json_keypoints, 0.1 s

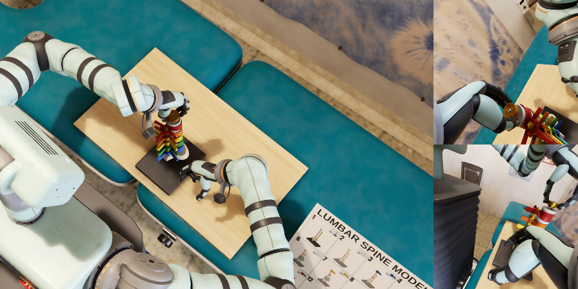R 331 -126 916, -45 9 -89, 17 98 1, 34, tips 12 7 104, 13 71 105, 5 36 62. L 421 2 1017, -1 0 -100, -94 33 1, 24, tips 13 -21 104, 20 -58 105, 6 -57 105. Camera -40 -423 2339, 33 21 -92, 62 -78 4
{"right": {"points": [385.4, -136.3, 1022.3, 326.2, -152.4, 915.7, 335.6, -99.0, 916.2], "thumb": [12.4, 7.2, 104.4], "index": [12.5, 71.3, 105.2], "middle": [5.3, 36.5, 62.0]}, "left": {"points": [421.3, 2.1, 1137.2, 400.1, 9.5, 1017.3, 441.2, -4.9, 1017.1], "thumb": [13.4, -20.8, 104.5], "index": [20.0, -57.5, 105.1], "middle": [5.5, -56.5, 105.0]}}

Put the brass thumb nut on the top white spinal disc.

{"right": {"points": [385.2, -135.9, 1022.4, 326.0, -152.1, 915.8, 335.5, -98.5, 916.2], "thumb": [12.5, 7.0, 104.4], "middle": [5.4, 36.5, 62.1]}, "left": {"points": [421.7, 2.9, 1136.7, 411.0, 12.2, 1016.7, 431.7, -7.4, 1016.8], "thumb": [14.8, -30.2, 102.4], "index": [19.8, -52.6, 104.4], "middle": [5.3, -52.2, 103.4]}}
